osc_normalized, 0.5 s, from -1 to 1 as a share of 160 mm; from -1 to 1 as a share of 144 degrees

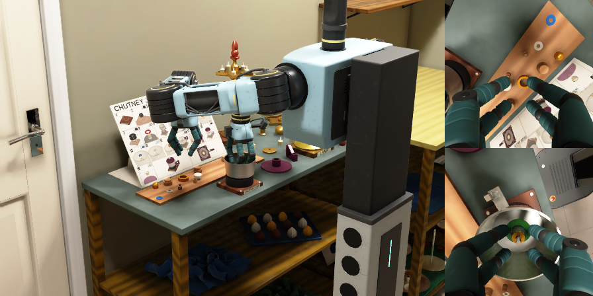R 380 1 85, 0 2 -100, -92 38 0, 23, tips 19 -20 131, 19 20 131, -19 20 131, -19 -19 131. L 503 121 128, 0 0 -100, 79 61 0, 20, tips 19 18 131, 19 -18 131, -19 -18 131, -19 18 131. Base. Camera -919 1446 887, 64 -67 -36, -73 -69 -1

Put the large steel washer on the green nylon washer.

[0.202, -0.237, 0.185, -0.002, 0.002, -0.118, 0.56, 0.000, -0.006, 0.000, 0.000, 0.000, 0.000, 0.000, 0.000, 0.000, 0.000, -0.006, 0.000, 0.000, 0.000, 0.000, 0.000, 0.000, 0.000, 0.65, 0.000, 0.000, 0.000, 0.000, 0.000, 0.000, 0.000, 0.000, 0.000, 0.000, 0.000, 0.000, 0.000, 0.000, 0.000]
